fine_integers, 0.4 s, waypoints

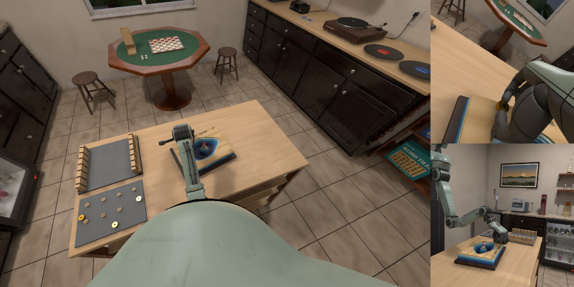R 676 92 61, 4 2 -100, 100 8 4, 9, tips 22 37 128, 24 74 130, 8 54 76, -13 52 68. Base. Camera 103 -11 796, 59 -9 -81, -15 -99 0
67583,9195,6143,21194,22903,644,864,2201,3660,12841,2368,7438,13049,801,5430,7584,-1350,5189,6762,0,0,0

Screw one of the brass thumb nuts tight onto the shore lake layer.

67386,9335,6120,26970,16526,2039,0,2322,4279,12509,2482,6659,12692,803,5349,7633,-1349,5198,6765,3,-1,-1
